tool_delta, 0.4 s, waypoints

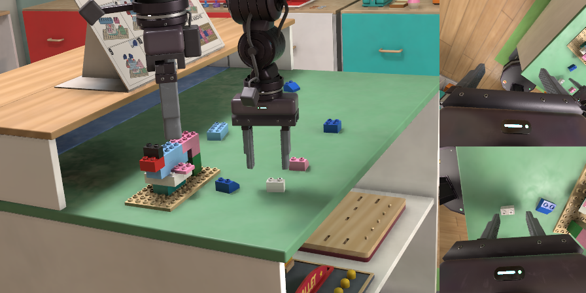R 50 463 1222, -1 100 0, -97 -1 24, 52. L -84 273 916, 0 100 0, -8 0 100, 110. Base. Camera 519, -3 33 94, 100 8 0

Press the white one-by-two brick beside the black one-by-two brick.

R497489514501499499500 L500500500 B500500500
